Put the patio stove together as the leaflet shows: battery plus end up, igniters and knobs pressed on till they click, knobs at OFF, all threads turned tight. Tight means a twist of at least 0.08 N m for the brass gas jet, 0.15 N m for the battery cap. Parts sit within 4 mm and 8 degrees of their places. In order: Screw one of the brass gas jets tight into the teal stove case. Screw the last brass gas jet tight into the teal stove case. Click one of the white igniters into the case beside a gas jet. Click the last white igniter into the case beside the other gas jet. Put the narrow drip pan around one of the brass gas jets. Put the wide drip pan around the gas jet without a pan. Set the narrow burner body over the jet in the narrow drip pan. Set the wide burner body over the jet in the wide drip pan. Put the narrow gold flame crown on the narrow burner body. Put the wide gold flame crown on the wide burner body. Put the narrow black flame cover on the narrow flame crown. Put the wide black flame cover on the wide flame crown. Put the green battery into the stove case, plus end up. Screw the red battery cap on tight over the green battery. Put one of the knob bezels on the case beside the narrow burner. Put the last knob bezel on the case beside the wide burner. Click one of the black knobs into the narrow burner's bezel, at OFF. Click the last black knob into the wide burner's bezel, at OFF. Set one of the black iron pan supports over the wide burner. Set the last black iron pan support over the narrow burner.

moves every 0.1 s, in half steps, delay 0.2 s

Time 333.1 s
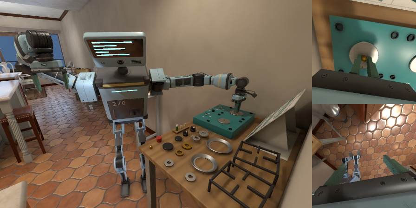C520 R380535413500600500402500481110e323508456 L651603484499600499417498444015e589551530

hold
L500500500500548500500
L500500500500594500500
L498500498500612500500
L498500498498614500500
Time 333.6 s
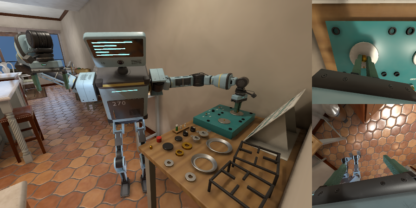C520 R380535413500600500402500481110e323508456 L651603484499600499406499466014e589551530

L498500498498614500500
L496500498500614500500
L496500498500614500500
L496500500500614502500
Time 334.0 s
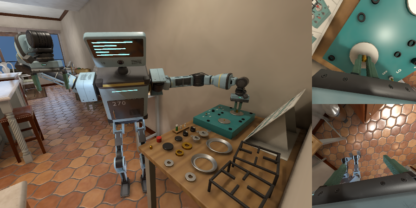C520 R381535413500600500402500481110e323508456 L651603484500600499412500548014e589551530

L494500500500614502500
L494500500500614502500
L494500500500614502500
L494500502500614502500
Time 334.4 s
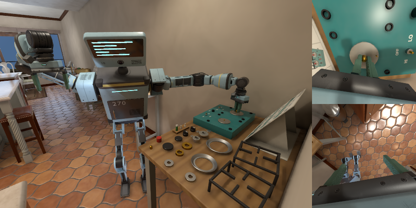C520 R381535413500600500402500481110e323508456 L651603484500600499479501598014e589551530

L494500502500614502500
L494500502500614502500
L494500504500614502500
L494500504502614502500
